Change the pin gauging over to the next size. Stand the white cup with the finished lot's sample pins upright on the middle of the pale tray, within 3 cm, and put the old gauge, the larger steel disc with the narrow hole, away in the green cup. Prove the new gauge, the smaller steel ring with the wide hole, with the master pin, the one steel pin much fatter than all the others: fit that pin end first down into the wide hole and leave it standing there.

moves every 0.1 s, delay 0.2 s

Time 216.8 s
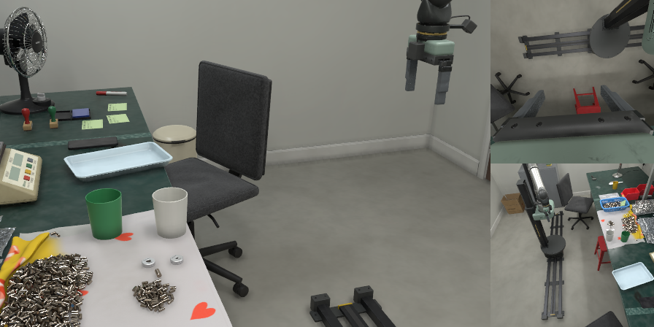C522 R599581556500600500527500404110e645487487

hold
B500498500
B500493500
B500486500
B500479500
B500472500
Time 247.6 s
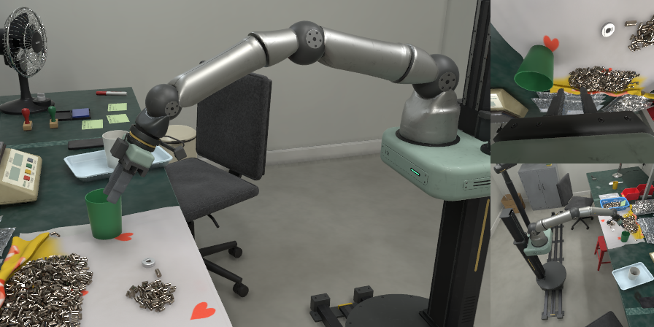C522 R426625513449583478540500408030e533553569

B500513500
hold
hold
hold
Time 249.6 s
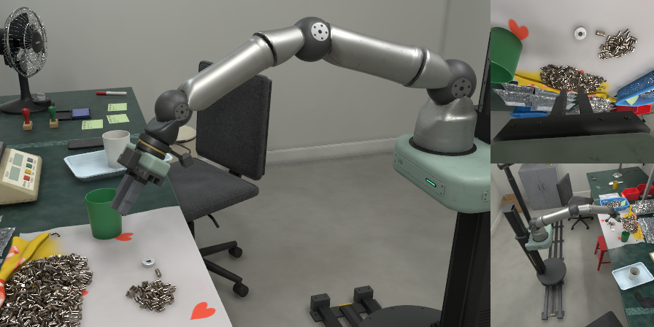C522 R434624499452580462563501422020e535550568

R510498498498482503500
R509498498498482503500
R509498498498482503500
R509499498498482503500
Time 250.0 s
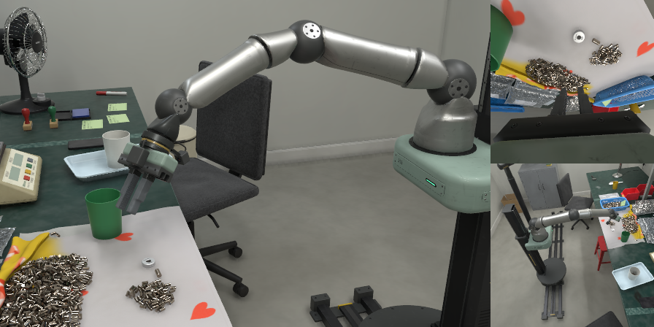C522 R438623497462576447583503445020e532554578

R510498498498482503500
R510498498498482503500
R510499498498482503500
R510499498498482503500
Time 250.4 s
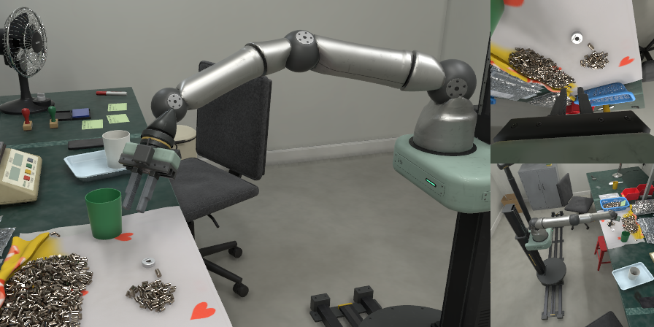C522 R442622497473573437594506466020e530561584

R511498498499482504500
R511498499499482504500
R510499499498483503500
R509499499498484502500
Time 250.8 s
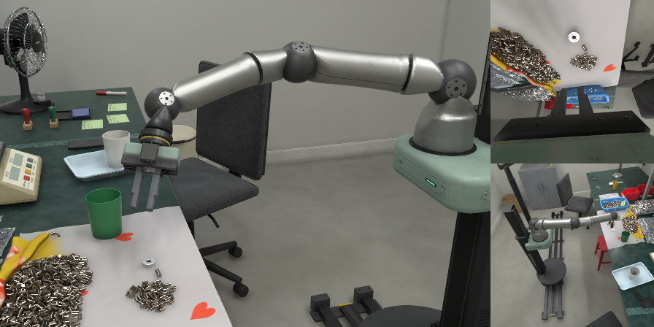C522 R447621496490570430599511497020e529567584

R509499499499485502500
R507499499499488502500
R505500499499491502500
R503500500500495501500
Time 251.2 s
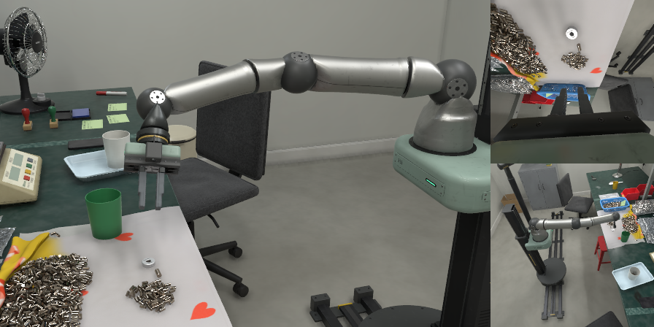C522 R451620496505568427597515521020e529573579

R502499500500498500500
hold
hold
hold
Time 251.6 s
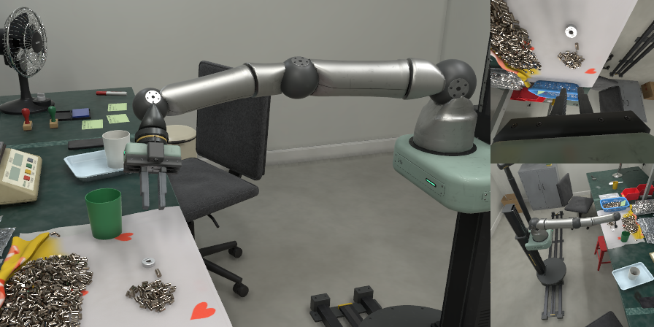C522 R453620495510568427594517529020e529574576

hold
R499500500
R499500501
hold
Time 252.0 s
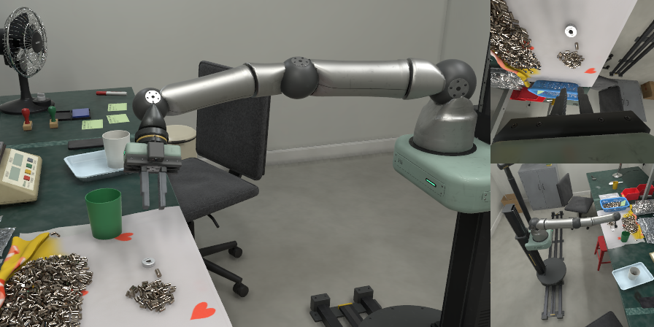C522 R453620495510568427594517529020e529574576

hold
hold
hold
hold
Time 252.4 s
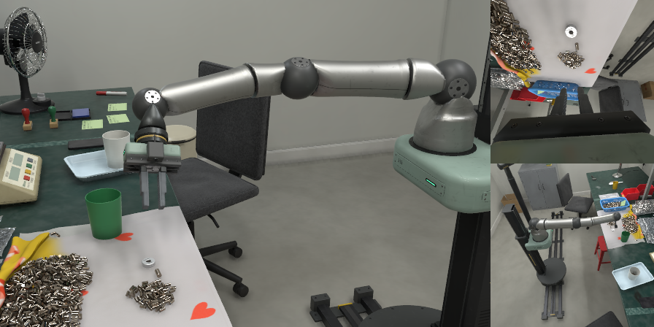C522 R453620496510568427594517529020e529574576

hold
hold
R500503500
R500509500e500511501
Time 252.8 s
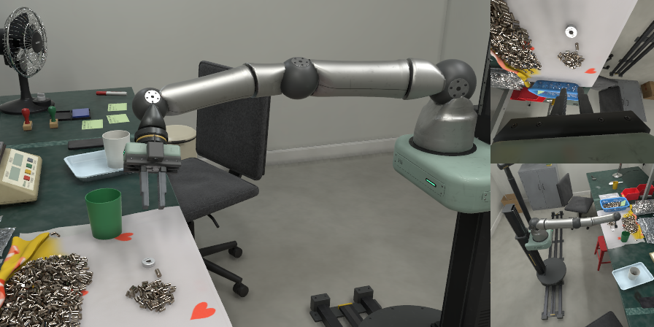C522 R453620496510568427594517529020e529574576

R500517500e500519501
R500524500e500523500
R500525500e500523500
R500524500e500523500
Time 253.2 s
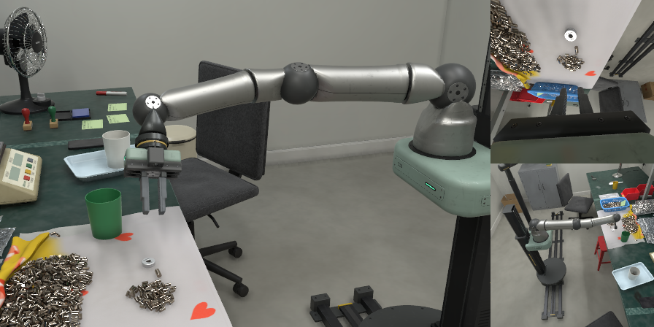C522 R453625496510568427594517529020e529579576

R500522500e500522500
R500521500e500521500
R500518500e500519500
R500511500e500514500
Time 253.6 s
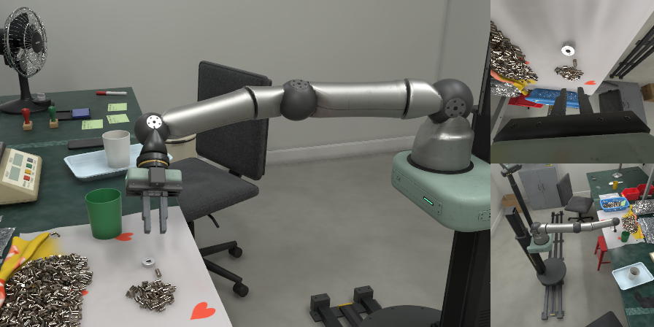C522 R453635496510568427594517529020e529589576

hold
hold
hold
hold
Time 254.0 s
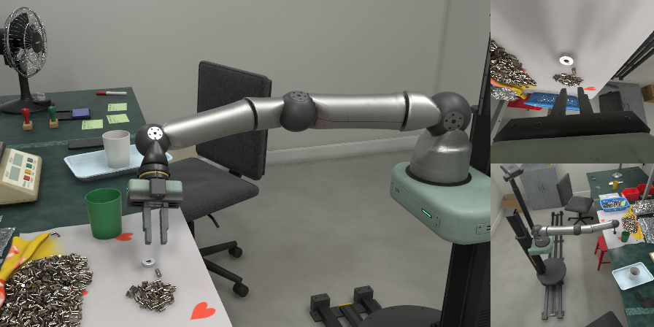C522 R453640496510568427594517529020e529595576

hold
hold
hold
hold
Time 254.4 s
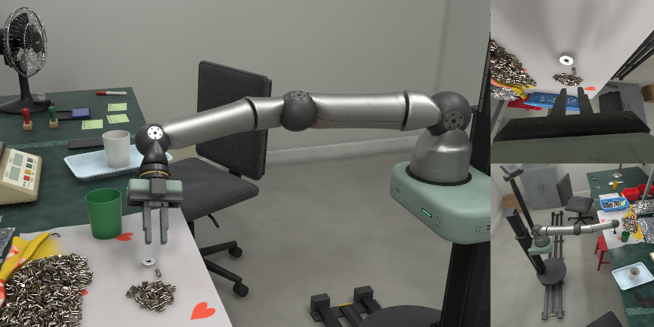C522 R453640496510568427594517529020e529595576

hold
hold
hold
hold
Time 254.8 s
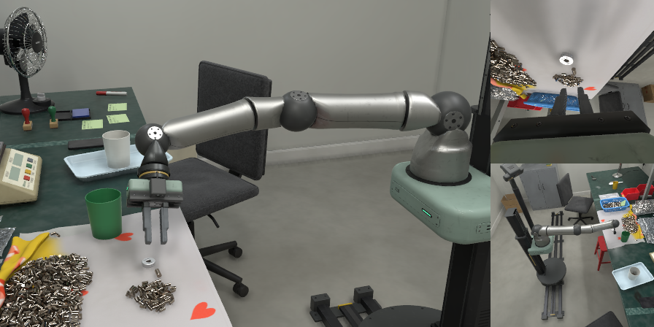C522 R453640496510568427594517529020e529595576

hold
hold
hold
hold
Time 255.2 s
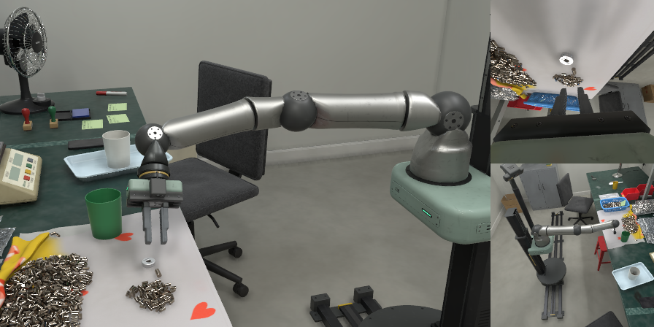C522 R453640496510568427594517529020e529595576

hold
hold
R500510496
R501519493500499500500
